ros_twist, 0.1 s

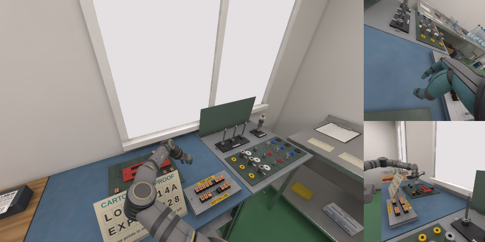R 527 -165 84, 22 -9 -97, -51 -86 -3, 17, tips 12 19 104, 12 61 106, 5 37 62. Base. Head -26 31. Camera 21 119 742, 77 -38 -52, -45 -90 0

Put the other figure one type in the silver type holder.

twist: {linear: {x: 0.233, y: 0.157, z: -0.005}, angular: {x: -0.10, y: -0.22, z: 1.11}}
gripper: {position: 0.017}
thumb: {thumb_x: 0.000, thumb_y: 0.000, thumb_z: 0.000}
index: {index_x: 0.000, index_y: 0.000, index_z: 0.000}
middle: {middle_x: 0.000, middle_y: 0.000, middle_z: 0.000}
cmd_vel: {linear: {x: 0.000, y: 0.000}, angular: {z: 0.00}}
head: {pan: 0.00, tilt: 0.00}
